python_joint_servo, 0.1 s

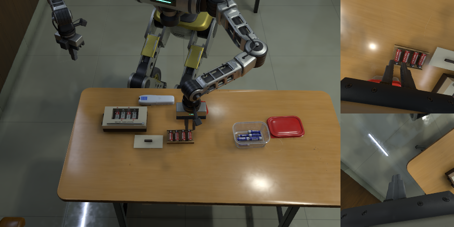R joints 78 71 -71 116 90 -99 51, 379 -310 677, 0 0 -100, 11 99 0, 0. L joints 80 48 -87 86 84 -85 -120, 497 266 592, -1 0 -100, 37 -93 0, 17. Torso joints 108. Base. Camera 1350 530 1755, -59 -24 -77, -36 93 -1
right.servo_j([1.360, 1.236, -1.241, 2.033, 1.568, -1.721, 0.891])
right.gripper.move(0.000)
left.servo_j([1.405, 0.836, -1.524, 1.508, 1.470, -1.490, -2.090])
left.gripper.move(0.017)
torso.move(0.108)
base.move(0.000, 0.000, 0.000)

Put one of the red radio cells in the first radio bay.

left.servo_j([1.383, 0.830, -1.529, 1.494, 1.456, -1.467, -2.095])
